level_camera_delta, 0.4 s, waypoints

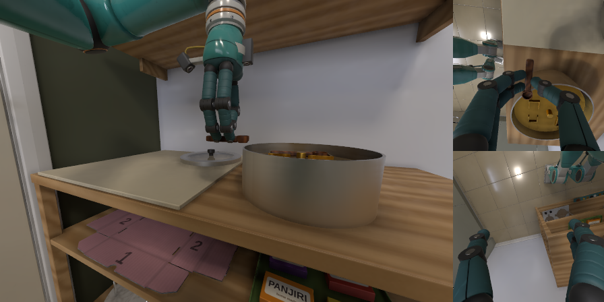R 388 -101 -170, 0 100 0, -82 0 57, 126, tips 0 -75 146, 12 74 147, -12 74 147. L -1 6 254, 0 100 0, 34 0 94, 7, tips 0 12 145, 12 -12 146, -12 -12 146. Base. Head 34 9. Camera 120, 0 15 99, 100 0 0

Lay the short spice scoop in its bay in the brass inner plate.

R500500500500500500500 L592502483500506500493t500491496i500506498m500507498 B499500500
